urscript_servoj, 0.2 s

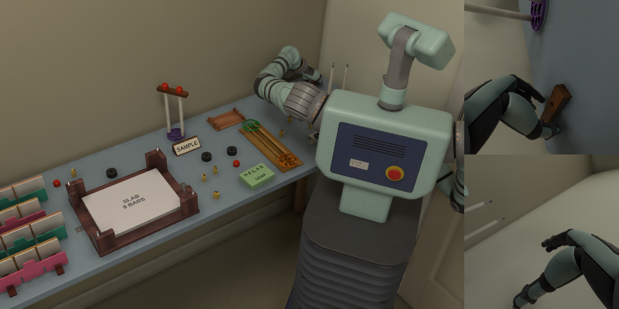R joints 21 15 -43 120 -38 -37 60, 473 33 168, 85 35 -39, 30 28 91, 81, tips 13 -10 103, 18 89 104, 3 90 105. L joints 52 49 -35 52 123 -63 -98, 655 336 17, 60 3 -80, -2 100 2, 27, tips 13 -12 104, 13 -66 106, 5 -37 63. Torso joints 251. Base. Camera -1178 -24 1221, 70 28 -66, 37 -93 0
servoj([0.3673, 0.2535, -0.7451, 2.0878, -0.6607, -0.6422, 1.0532]) # right
rq_move(0) # right
set_thumb([0.013, -0.010, 0.103]) # right
set_index([0.018, 0.089, 0.104]) # right
set_middle([0.003, 0.090, 0.105]) # right
servoj([0.9055, 0.8622, -0.6170, 0.9097, 2.1416, -1.0973, -1.7057]) # left
rq_move(170) # left
set_thumb([0.013, -0.012, 0.104]) # left
set_index([0.013, -0.066, 0.106]) # left
set_middle([0.005, -0.037, 0.063]) # left
set_torso([0.251])
set_base([0.000, 0.000, 0.0000])

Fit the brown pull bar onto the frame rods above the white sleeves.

servoj([0.9234, 0.8328, -0.6140, 0.8495, 2.1398, -1.1048, -1.7412]) # left
set_index([0.012, -0.066, 0.105]) # left
set_base([0.000, 0.000, -0.0003])
